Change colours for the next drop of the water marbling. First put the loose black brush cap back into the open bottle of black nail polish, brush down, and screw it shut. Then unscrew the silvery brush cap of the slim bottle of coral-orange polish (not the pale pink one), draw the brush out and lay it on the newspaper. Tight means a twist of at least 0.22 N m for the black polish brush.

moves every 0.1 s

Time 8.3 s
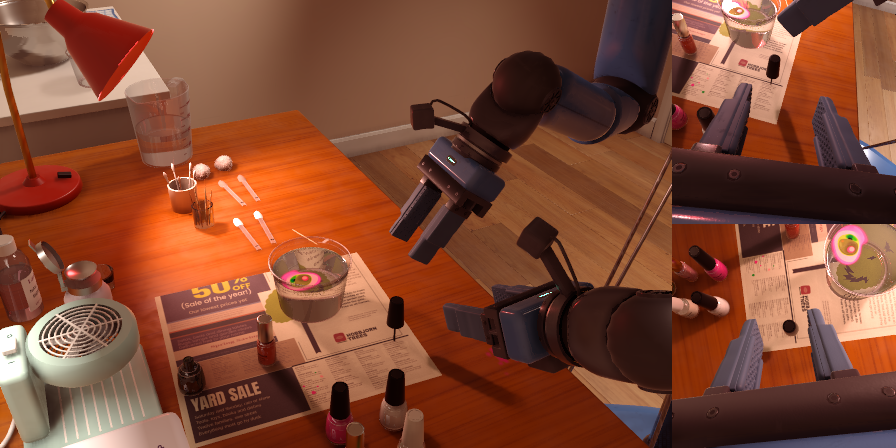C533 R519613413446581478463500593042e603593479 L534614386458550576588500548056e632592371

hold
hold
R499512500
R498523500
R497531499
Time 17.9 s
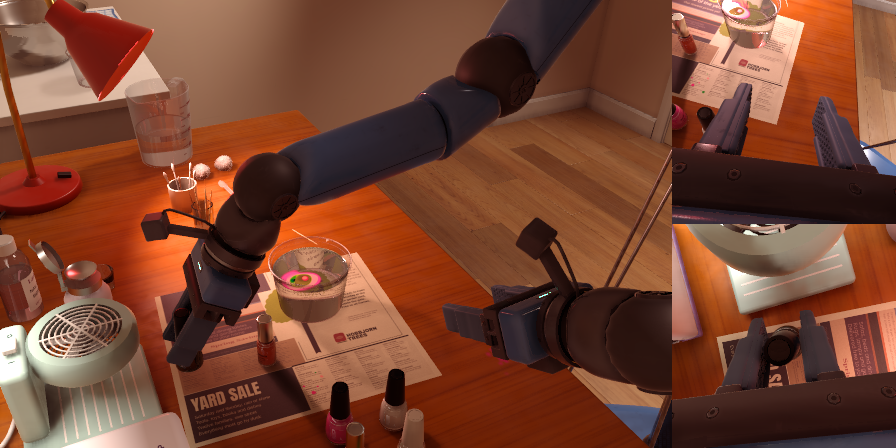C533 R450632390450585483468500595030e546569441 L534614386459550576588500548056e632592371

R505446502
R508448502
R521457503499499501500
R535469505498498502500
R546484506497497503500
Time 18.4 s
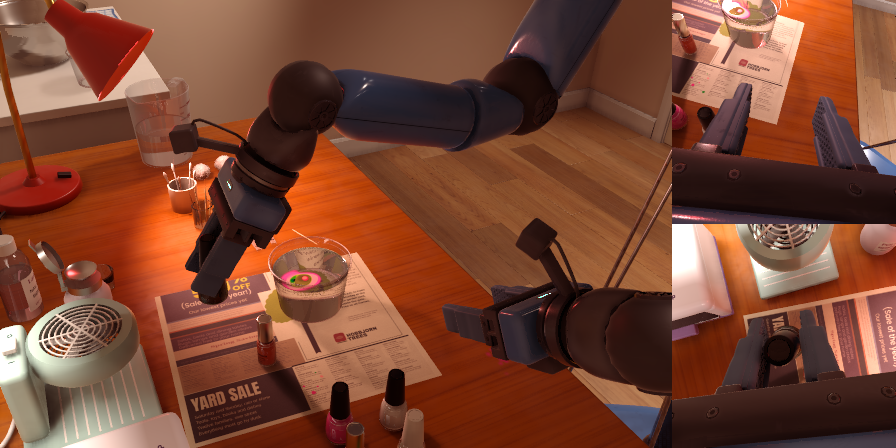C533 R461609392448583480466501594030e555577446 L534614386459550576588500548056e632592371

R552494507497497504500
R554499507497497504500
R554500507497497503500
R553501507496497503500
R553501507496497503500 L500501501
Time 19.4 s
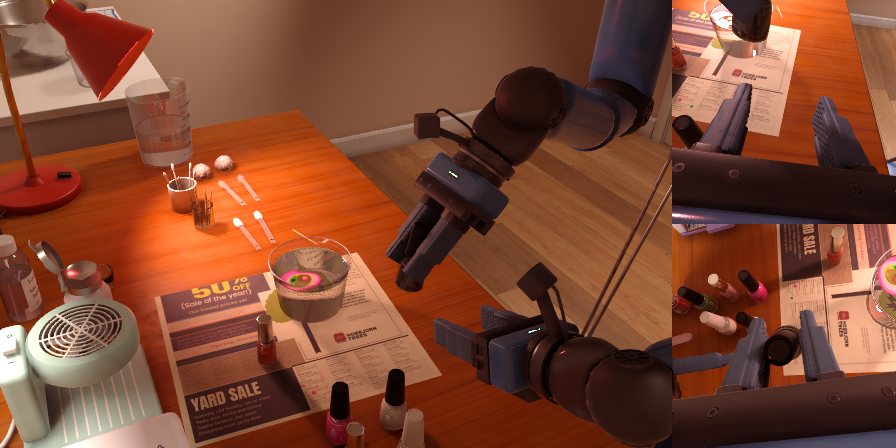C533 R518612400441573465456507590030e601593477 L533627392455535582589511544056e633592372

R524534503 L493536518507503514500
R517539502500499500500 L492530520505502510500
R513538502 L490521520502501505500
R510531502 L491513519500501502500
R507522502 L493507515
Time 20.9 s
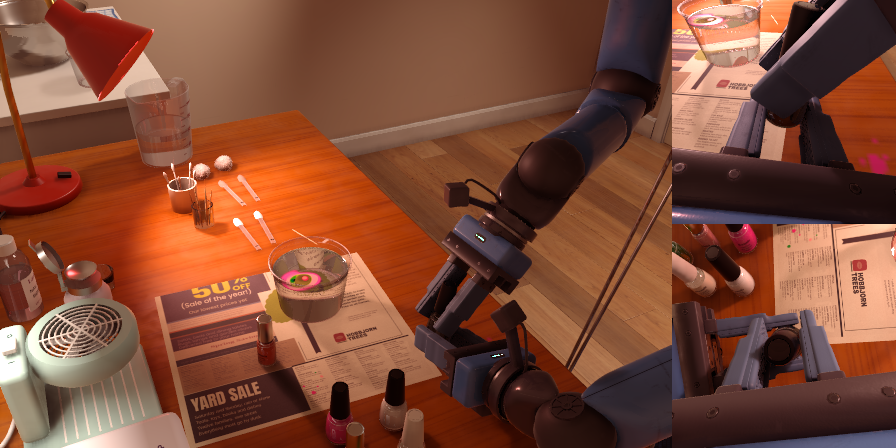C533 R526633401441573465455507589030e607591487 L527640404454524585588519542032e624591371

hold
hold
hold
hold
R500500500500500500514
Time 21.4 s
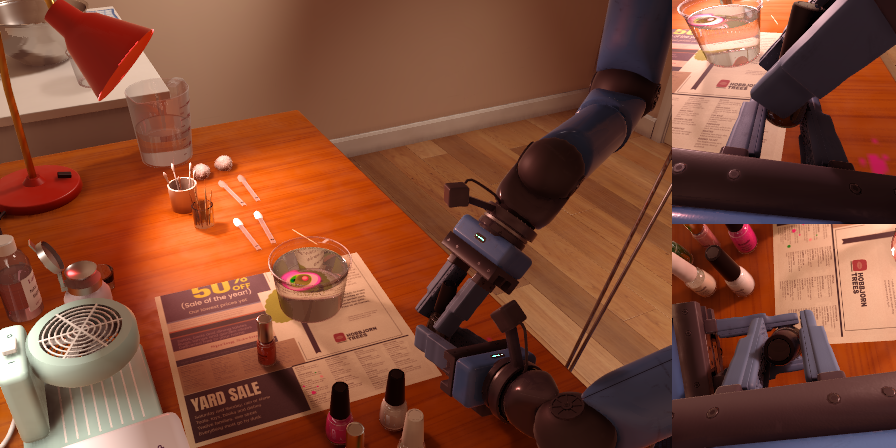C533 R526633401441573465455507589030e607591487 L527640404454524585588519542032e624591371

hold
hold
hold
R500499500500500499500
R501498501504500493500
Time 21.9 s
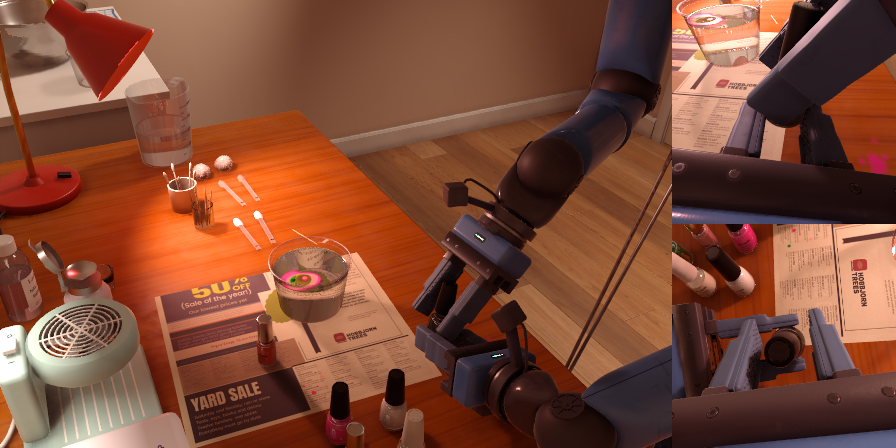C533 R526633401443574466455507589044e607591487 L528640404454524585588519542032e624591371

R503496503508499485500
R506493503511498478500
R508492504513498474500
R507491503512498476500
R506492503510498480500
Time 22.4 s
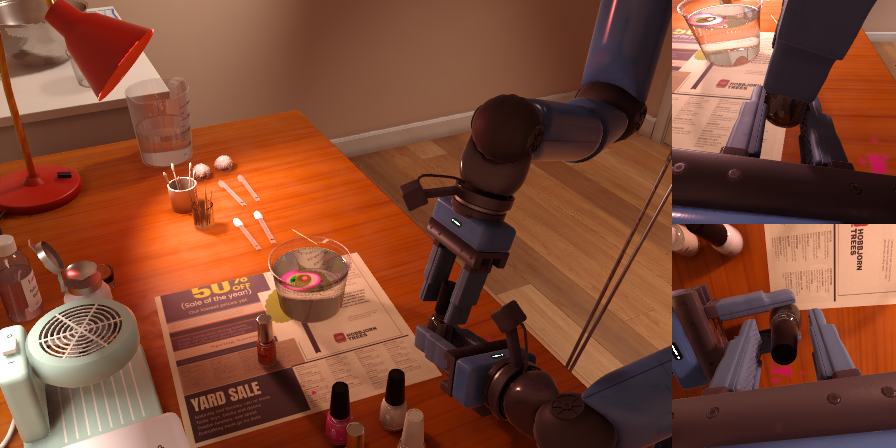C533 R530629403479596481455507589044e596593472 L527640404454524585588519542032e624591371

R504495503506499488500
hold
hold
hold
hold
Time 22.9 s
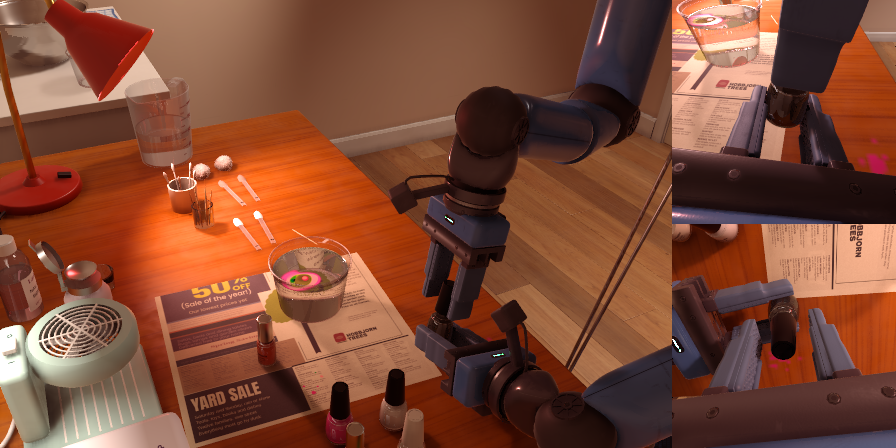C533 R530628403486598485455507589044e592592468 L528640404454524585588519542032e624591371

hold
hold
hold
hold
hold
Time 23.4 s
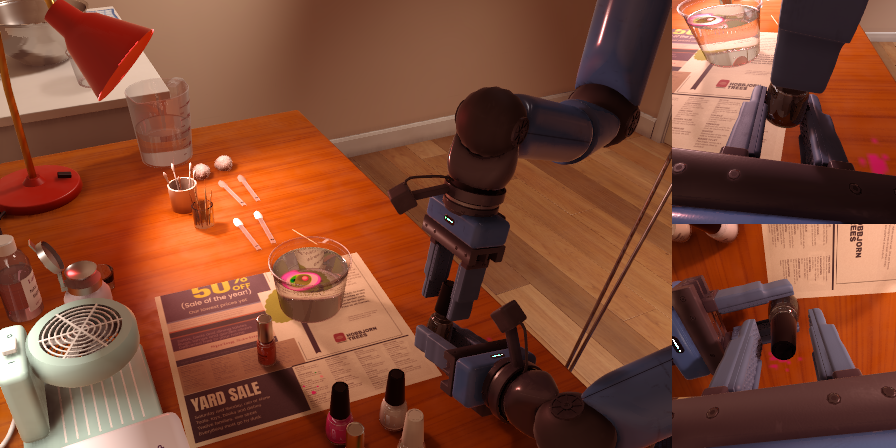C533 R530628403485598485455507589044e592592468 L527640404454524585588519542032e624591371

hold
hold
hold
hold
hold
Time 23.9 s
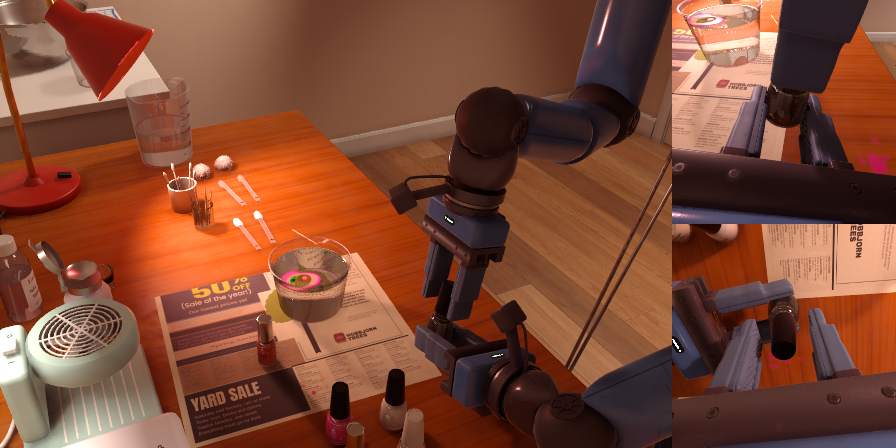C533 R530628403485598485455507589044e592592468 L527640404454524585588519542032e624591371

hold
L500499500500500502500
R500500500500500500473 L500499500500500503500
hold
hold
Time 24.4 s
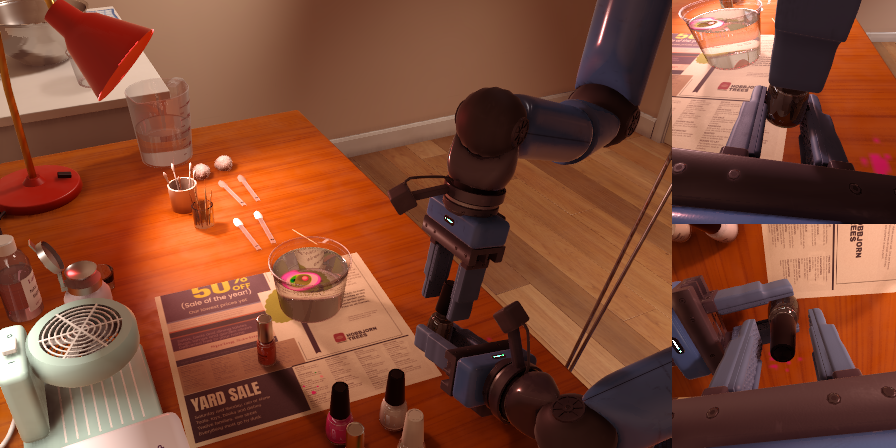C533 R530628403485598485455507589044e592592468 L527640404453523585588522542032e624591371

L500500500
hold
hold
hold
hold
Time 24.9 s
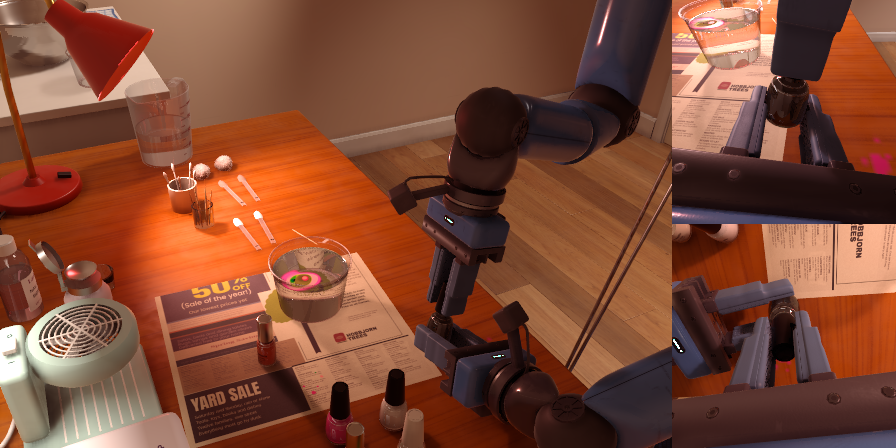C533 R530628403485598485455507589021e592592468 L527640404453523585588522542032e624590371

R500500500500503499494
R500500500497522496500
R500500500494542494500
R500500500493551492500 L500500500499500501500
R500501500493552492500
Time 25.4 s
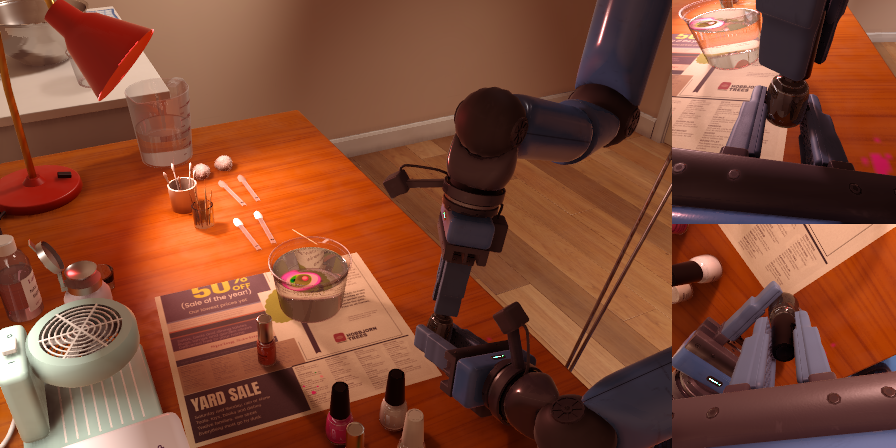C533 R530628403486598484517518597021e592592468 L527640404453522585588522542032e624590371

R500501500493552492500
R500500500493552492500
R500500500493553491500
R500500500493553491500
R500500500493553491500
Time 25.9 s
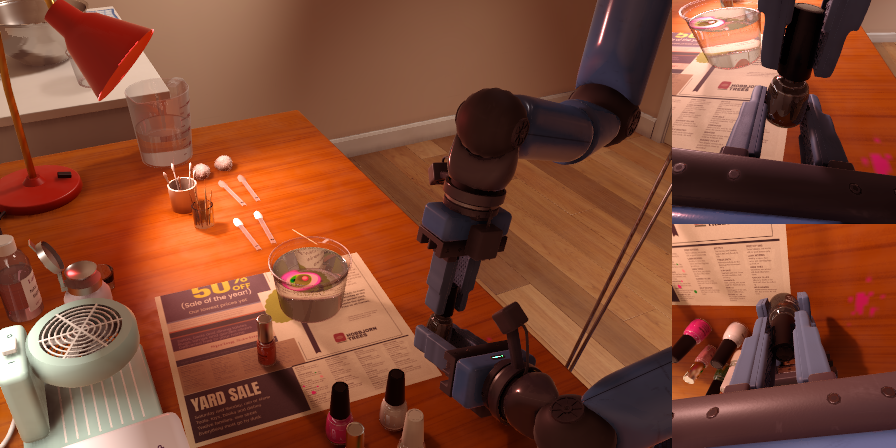C533 R530629403485598484592520534021e593592468 L527640404453523585588521542032e624590371

R500500500493552491500
R500500500493552491500
R500500500493553491500 L501499500
R500500499492553491500
R500500499492552491500
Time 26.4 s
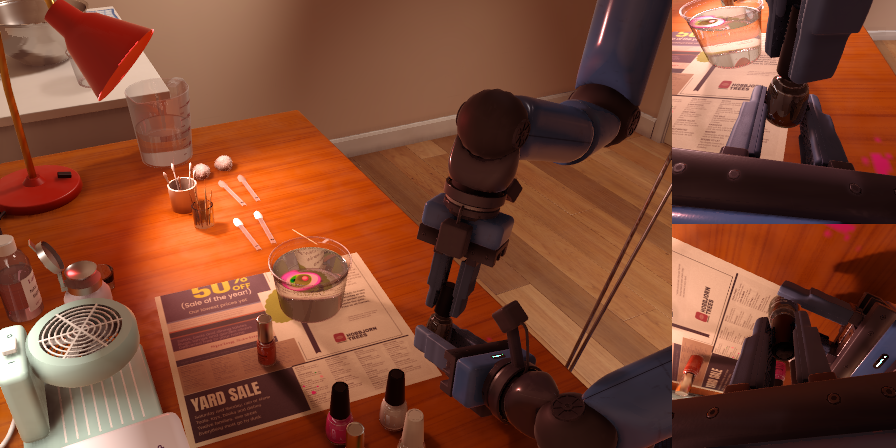C533 R530629403485598485579503438021e592592468 L527640404453523585588522543032e624591371

R499500500492552491500
R499500500492552492500
R499500500492553492500
R499500500492553492500
R499500500493552492500
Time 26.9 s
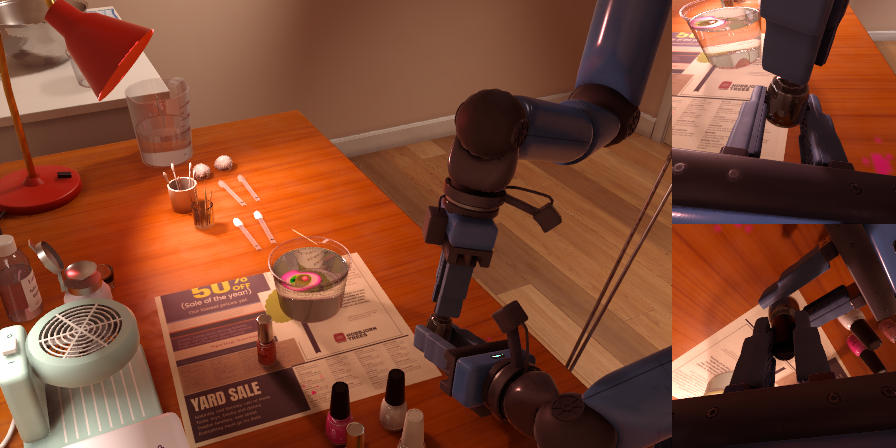C533 R530629403486598484490483402021e592592468 L527640404453523585588522543032e624591371

R499500500493552492500
R499500500493553492500
R499500501493553492500
R499501501493553492500
R499501501493552491500
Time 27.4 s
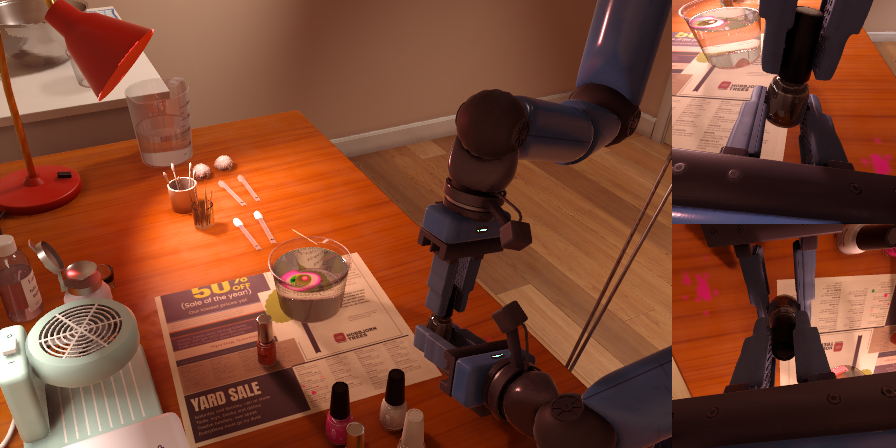C533 R530629403485598484416479450021e593592468 L527640404453523585588521543032e624590371

R500500501493552491500
R500500501494553491500
R500500500494553491500
R500500500493549492515
R500500500495530495500
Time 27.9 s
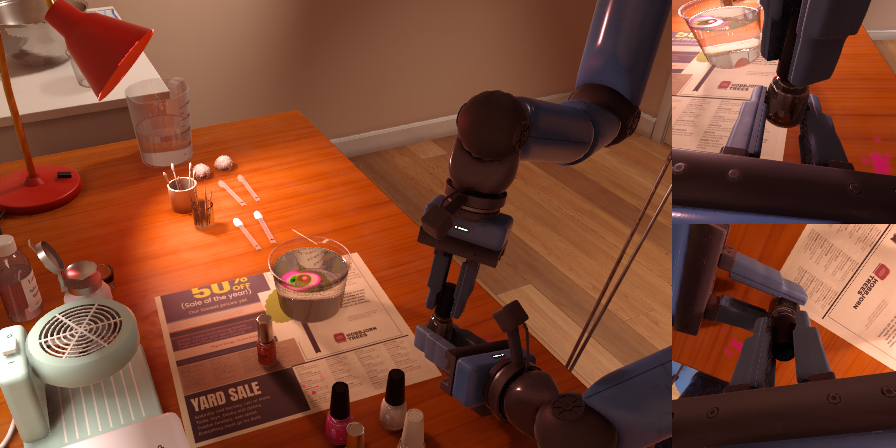C533 R530629403485598485413494550021e592592468 L527640404453524585588522542032e624591371

hold
R500500501500501499500
R500500500501496500500
R500500500504477503500
R500500500506457506500
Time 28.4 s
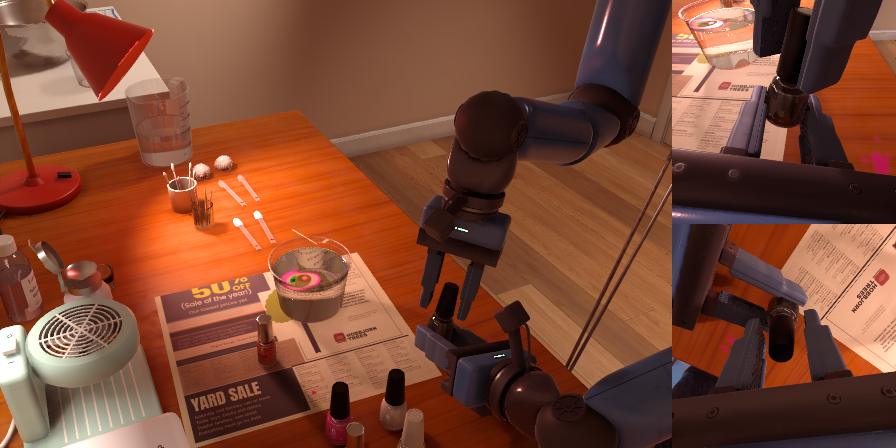C533 R530629403486598485405491531036e592592467 L527640404453523585588522542032e624591371

R500499500507449508500
R500499500508447508500
R501500500508447508500
R501500500508447508500
R500500500508447508500
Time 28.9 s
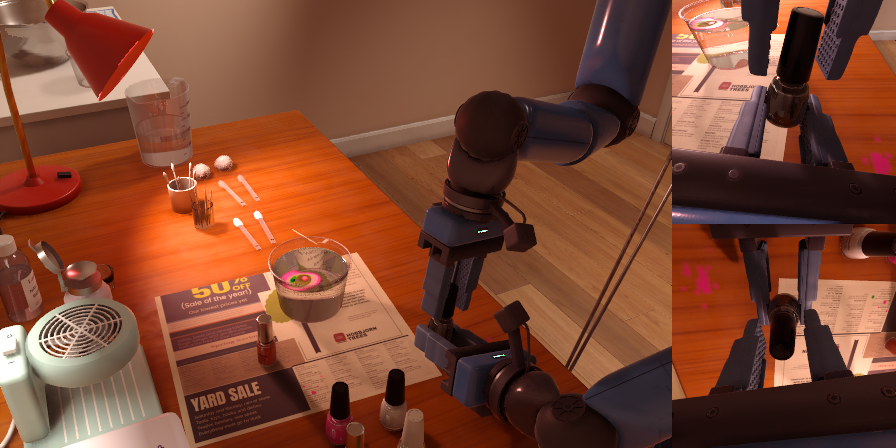C533 R530629403486598485427480435036e592592467 L527640404453523585588522542032e624591371

R500499500507446508500
R500500500507446508500
R500500500508447508500
R500500500508447509500
R500499500508447509500
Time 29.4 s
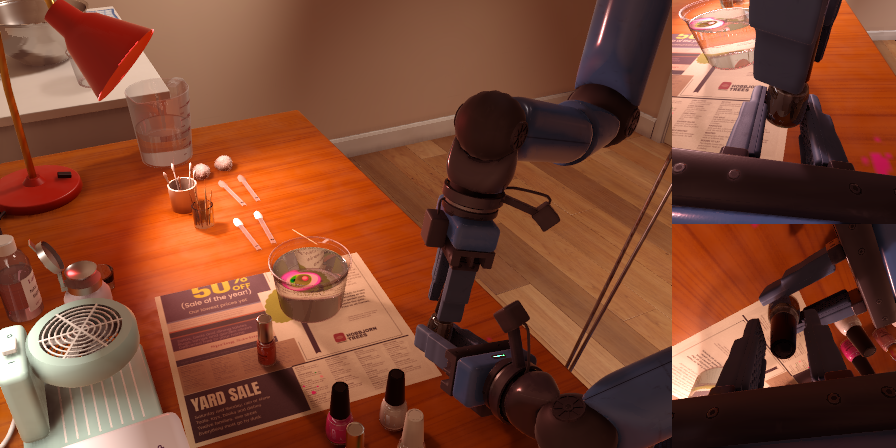C533 R530629403485598485520488403036e592592467 L527640404453523585588522542032e624591371

R500500501508447508500
R500500500508447508500
R500500500508446508500
R500499500507450507479
R500499500504469505500
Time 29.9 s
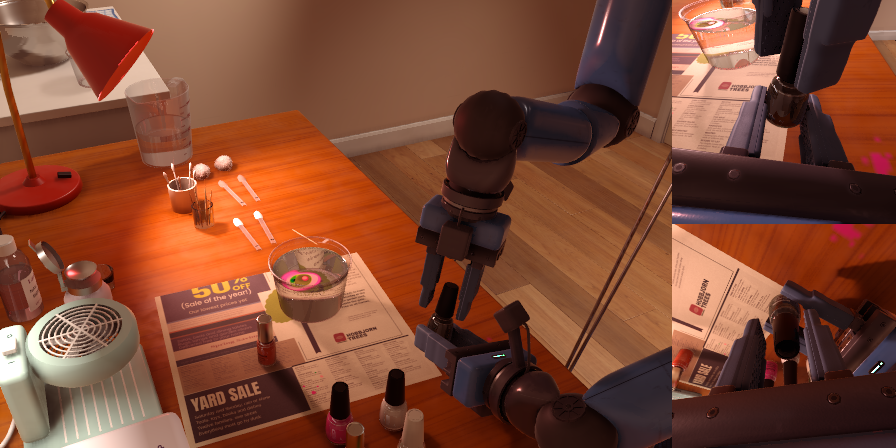C533 R530629403486598485591507460036e592592467 L527640404453523585588522542032e624591371

hold
R501500500
hold
hold
R499500500500504499500
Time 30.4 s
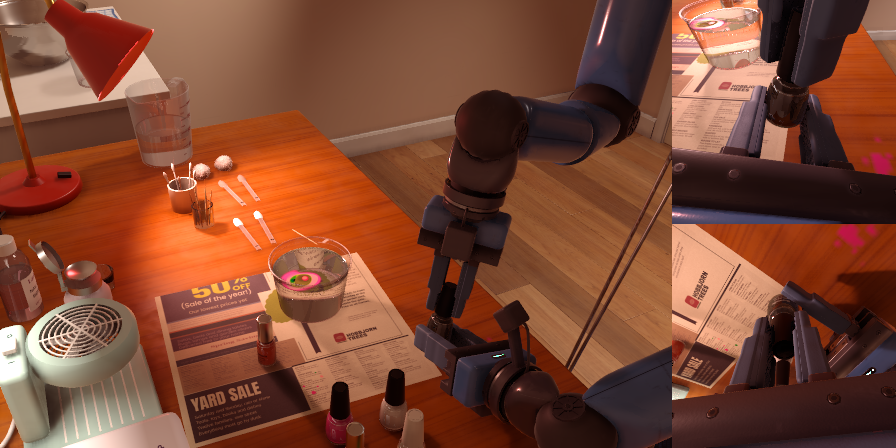C533 R530629403486598485593508463021e592592468 L527640404453523585588522542032e624591371

R499500500497523496492
R500500500494545493500
R500500501492554492500
R500500501492556492500
R500500501493556492500
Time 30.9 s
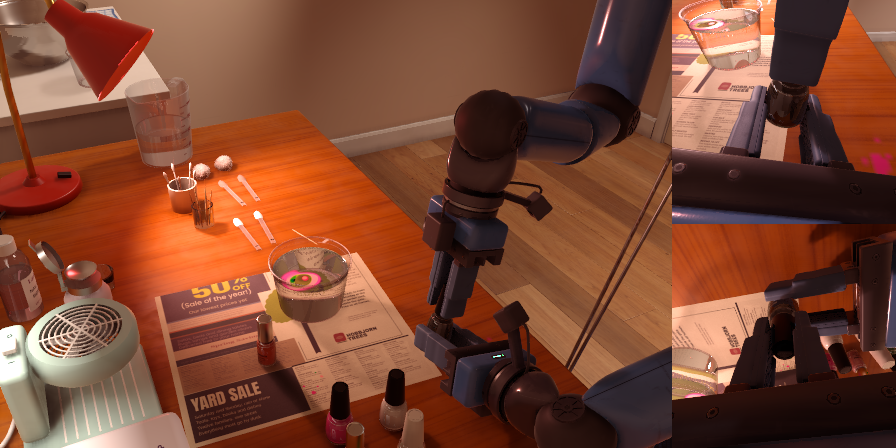C533 R530629403486598484531489405021e592592468 L527640404453522586588522542032e624590371

R500500500493556491500
R499501500493556491500
R499501500493554491500
R500500501494549492500
R500500501495544493500
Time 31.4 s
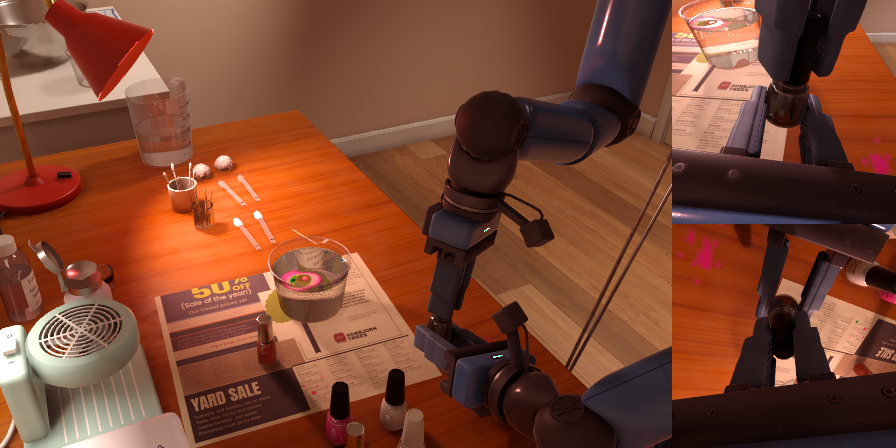C533 R530629403485598484437478426021e593592468 L527640404454523586588521542032e624590371

R500500501496538493500
R500500500496534493500
R500500500496533494500
R500500500496533494500
R500500500495534495500
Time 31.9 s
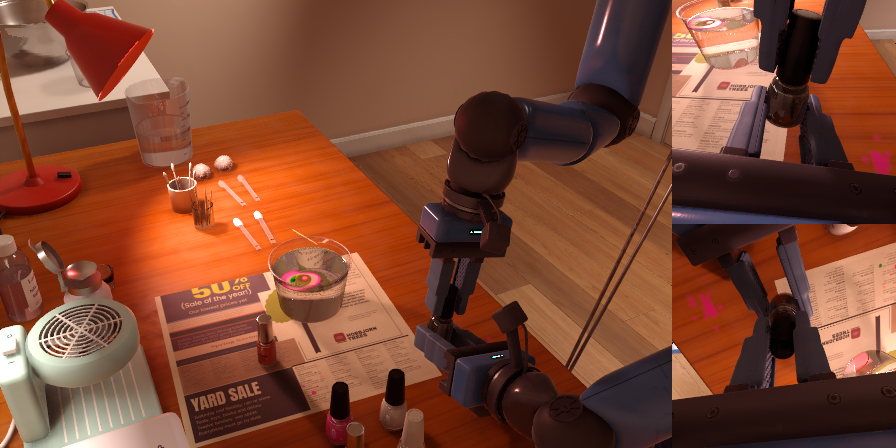C533 R530629403486598485404483479021e592592468 L527640404454523586589522541032e624590371

R500500500495531496500
R500500499497520497500
R499499498498509498504
hold
R499500499499502500500
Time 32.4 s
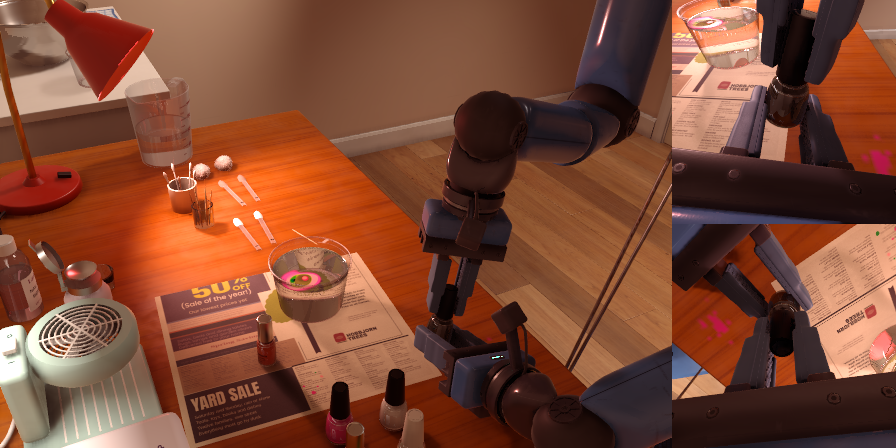C533 R530629403486598486401486502021e592592467 L527640404455524586589522541032e623590371

hold
hold
hold
hold
R499500498499502500517
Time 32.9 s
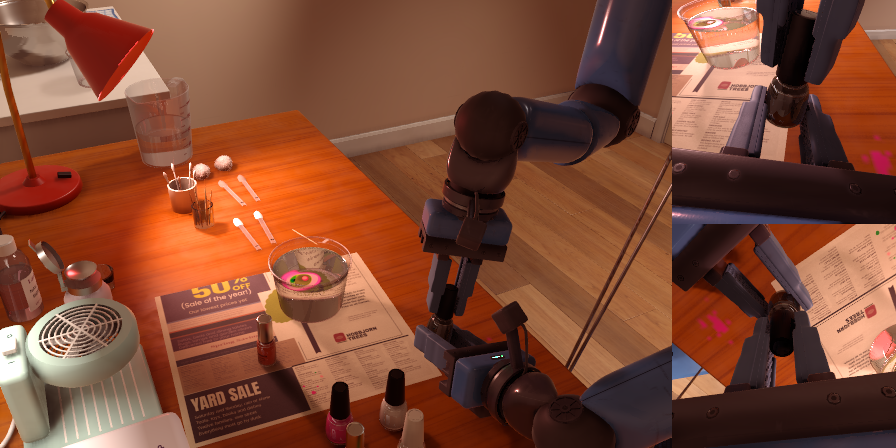C533 R530629403486598485401486502028e592592468 L527640404454523586588522541032e623590371

hold
hold
hold
hold
R501499500499507499500
